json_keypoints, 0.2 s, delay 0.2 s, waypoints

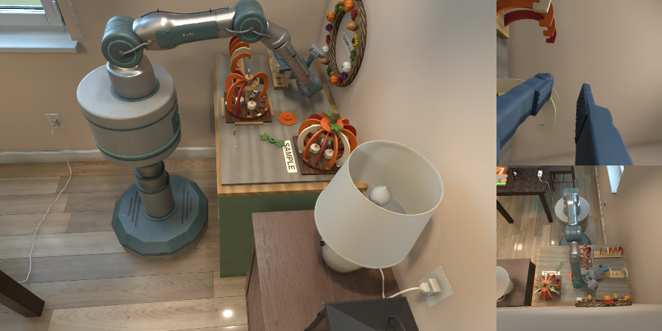R 614 266 1018, -35 92 16, 31 -4 95, 36. Base. Camera 321 -987 1755, 10 63 -77, 99 -8 6
{"arm": {"points": [656.6, 155.7, 999.0, 605.6, 267.6, 991.5, 622.7, 265.1, 1044.3]}, "base": [0.0, 0.0, 0.000]}

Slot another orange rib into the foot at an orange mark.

{"arm": {"points": [645.8, 156.8, 1030.7, 594.2, 268.4, 1023.5, 611.4, 265.9, 1076.3]}, "base": [0.8, 0.0, 0.000]}
